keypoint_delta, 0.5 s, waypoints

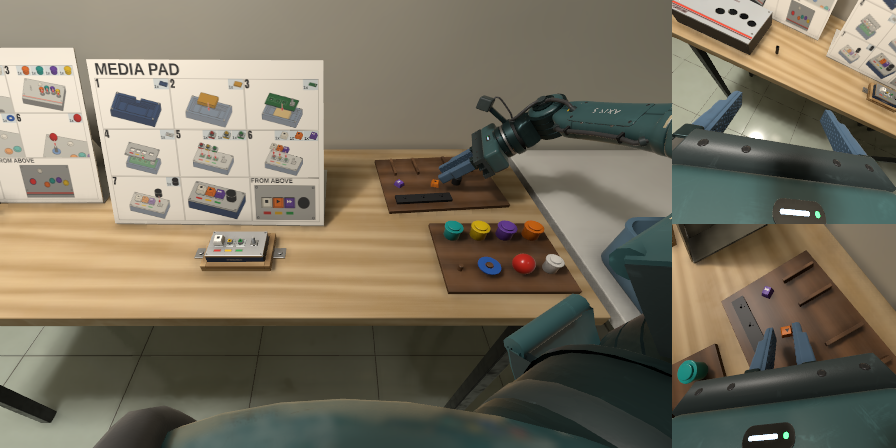R 239 412 571, -68 71 18, 26 0 97, 24. L -517 249 74, -19 64 74, 97 1 25, 110. Base. Head -29 45. Camera 458, 0 71 71, 100 0 0

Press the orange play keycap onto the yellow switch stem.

R486522505500500500500500500 L500500500
